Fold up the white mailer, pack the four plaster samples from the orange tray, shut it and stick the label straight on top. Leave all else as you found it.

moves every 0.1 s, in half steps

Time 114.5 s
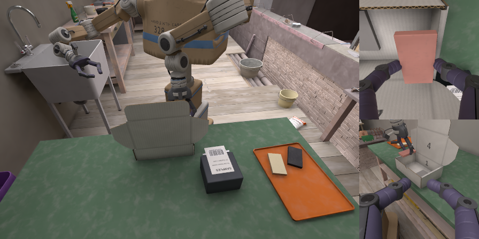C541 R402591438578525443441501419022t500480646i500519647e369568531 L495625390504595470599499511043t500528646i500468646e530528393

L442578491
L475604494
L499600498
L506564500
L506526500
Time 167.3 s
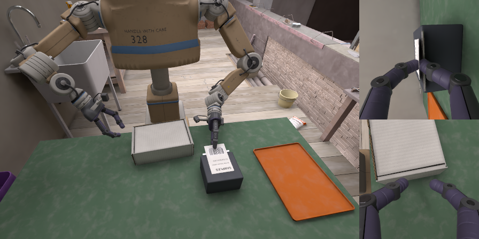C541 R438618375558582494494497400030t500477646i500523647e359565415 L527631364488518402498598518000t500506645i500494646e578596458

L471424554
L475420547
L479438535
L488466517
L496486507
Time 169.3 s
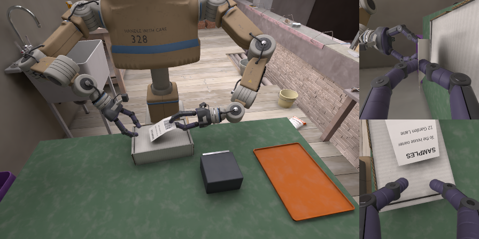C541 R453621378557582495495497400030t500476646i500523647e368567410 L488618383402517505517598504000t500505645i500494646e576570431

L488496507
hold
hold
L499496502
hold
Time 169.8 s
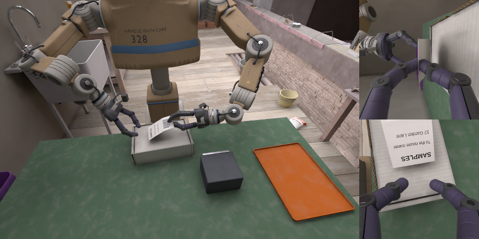C541 R453621378557582494495497400030t500476646i500523647e368567410 L487618383402517508518598503000t500505645i500494646e573569428

hold
R498496499
hold
hold
hold
R523504507 L499518502501500490500
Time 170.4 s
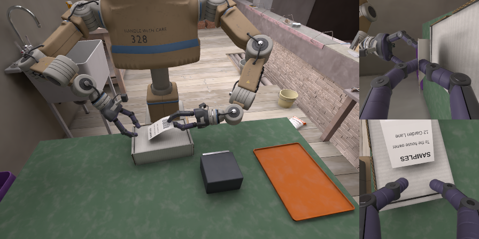C541 R453621377557582495495497400030t500476646i500523647e368566410 L487618383402517508518598503000t500505645i500494646e573569428

R546510512 L499536502505500478500
R560516514 L498538501507500462500
R559520514 L498530501510500449500
R560524514 L498524501510502440500
R557526513 L497518503509502444500
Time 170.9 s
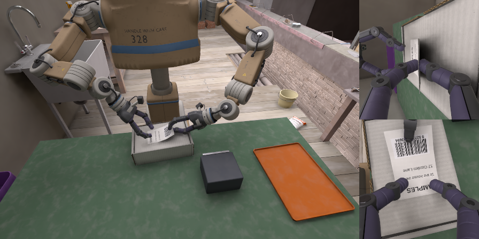C541 R467626380557582495495497400030t500476646i500523647e379571408 L487628383414549511550586510000t500505645i500494646e569559422

R545524512 L498508501505500462500
R529520509
R515516507
R503514503 Lt500490495i500517491
R491510501 Lt500496499i500506498
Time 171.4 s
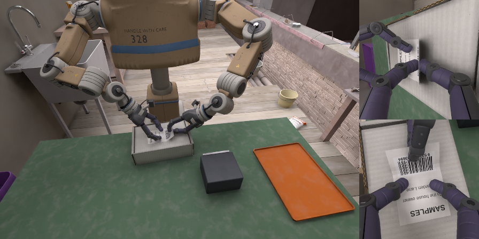C541 R474631381558581495495497400029t500477646i500523646e385574408 L487630383423563512564576512000t500506645i500494646e566553419

R482510499 L499496502t500501500i500499500
R468510496 L498494501t500503500i500497500
R456508495i500501501 L495492503t500505500i500495500
R453510496 L493492502t500511500i500489500
R455510497i500502501 L495492503t500512500i500491500
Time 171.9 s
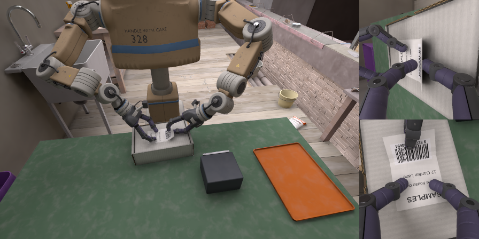C541 R468631380559581495495497400029t500476646i500522646e380574409 L486629383423563512564576512008t500513646i500489646e566552419

R463512497 L498492501t500511500
R473512500 L506492502t500509500
R483514501i500503501 L514494502
L520496504t500506501
L520496504t500505501
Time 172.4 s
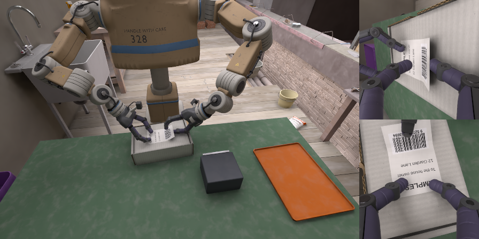C541 R464631379559580495495497400029t500476646i500522646e376573410 L486628383423562512563577511021t500521645i500483646e566552419

Ri500504501 Lt500504501
Rt500501500
hold
Ri500504501 L511498504t500503500
hold
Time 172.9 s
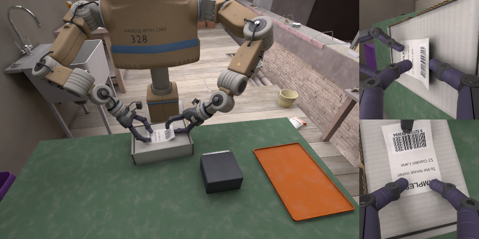C541 R464631379559581495495497400029t500476646i500522646e376573410 L487628383423562512563577511022t500521646i500483646e567552419

Lt500502501
Rt500500501i500504502 Lt500502501
hold
Ri500505502 Lt500502500
L504498501
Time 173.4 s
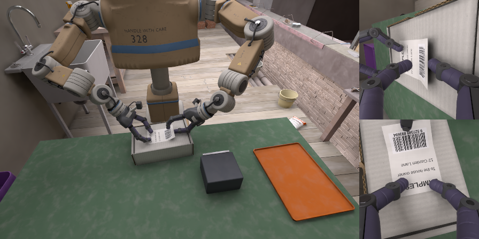C541 R464631379559581495495497400029t500477646i500522647e376573410 L488628384423562512563576512021t500520646i500483646e567552419

Lt500501500
hold
hold
L553498512495498522500t500498500i500502500
R493512502 L600500522493498542500i500503499
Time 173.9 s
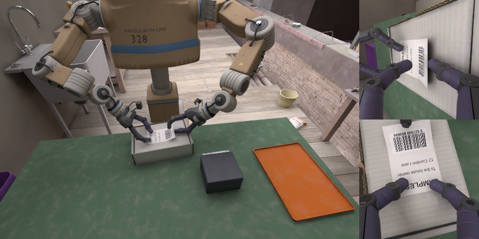C541 R464631379559581495495497400029t500477646i500522647e377573410 L492628384420559511560579511021t500520646i500483646e571553421

R493510502i500506501 L604518523490498551500t500492498i500510497
R493508502499498504500 L573538516491500550500t500487495i500518492
R498508501 L536538511494500532500t500488495i500521491
R505508504 L506520506t500508504i500493504
R524508510 L495504503i500490505
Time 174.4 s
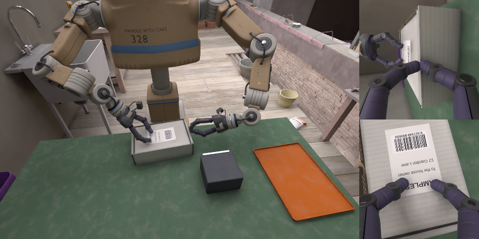C541 R464631379558581495495497400031t500477646i500524647e377573410 L507633387405531508531595507000t500509643i500495643e578570431

R545508512t500499500
R554508514i500502501 L499500504499500502500
R554508514t500497501e545502491 Lt500503501
R554508516t500501500i500496500e547500491 Lt500502501
R554508516t500507498i500488497 Lt500502501
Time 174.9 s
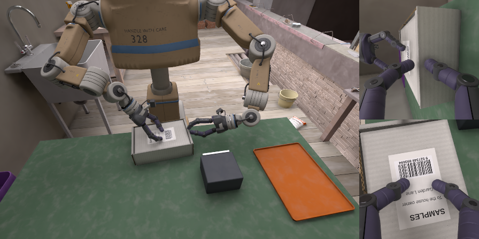C541 R477631382558582495496496400030t500479645i500526646e387573407 L507634387405530508531595506014t500516646i500486647e577570431

R554510516t500511496i500480494
R546502514 L499494502t500507500i500494500
R508462507501502498500t500497501i500497499 L511482504t500521500i500482500
R459420498500504494500t500481504i500518504 L527468508t500521499i500483500
R409420495499504489500t500473504i500529505 L540452512t500510499
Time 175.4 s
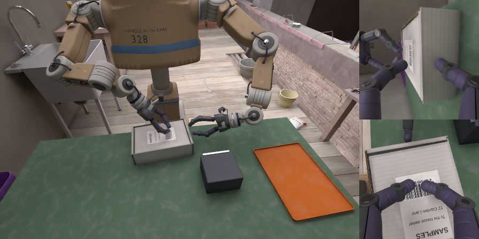C541 R482624383559581494494497400015t500482643i500514643e390571406 L510631388405530508531595507045t500534647i500473647e581567432

R380446495500506485500t500478503i500525504 L550442515t500500499
R366462494501506482500i500515501e363494546 L556438515t500497500
R366464494501506482500t500496500 L555442513i500499500
R364464494501506482500 L549448511500500500500
R368464493501506484500 L537458509
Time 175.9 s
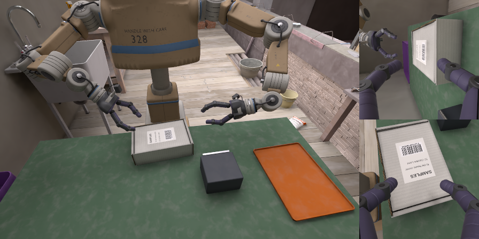C541 R449613381569571490488498401061t500461646i500538646e357569418 L524617390405531507531595506050t500534646i500468647e592556439

R389470495500506485500 L519476508
R413476496500504487500 L505490504
R450486499
hold
hold
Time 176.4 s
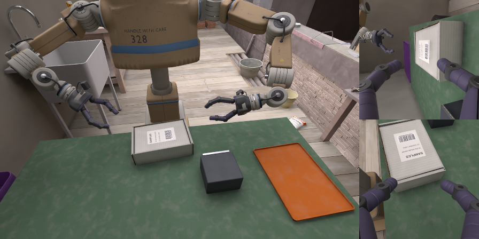C541 R431608380575565488485499401061t500460646i500539646e343565430 L526614391405530508531595506050t500534646i500467647e593554440

hold
hold
hold
L501498504
hold
hold
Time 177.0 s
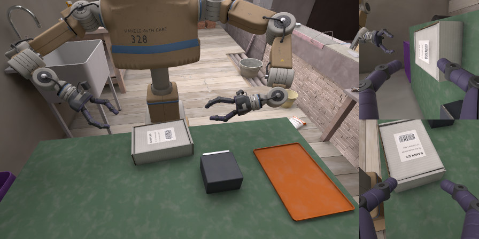C541 R431608380575565488485500401061t500460646i500539646e344565430 L527614391405530508531595506050t500534646i500467647e593554440

hold
hold
hold
hold
hold
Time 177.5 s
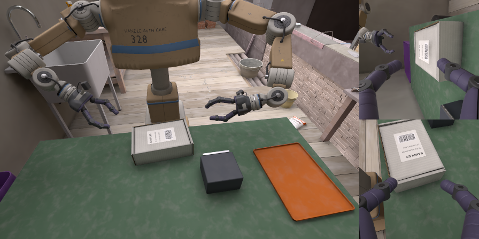C541 R431608380575565488485500401061t500460646i500539646e344565429 L527614391405530508531595506050t500534646i500467647e593554440

done
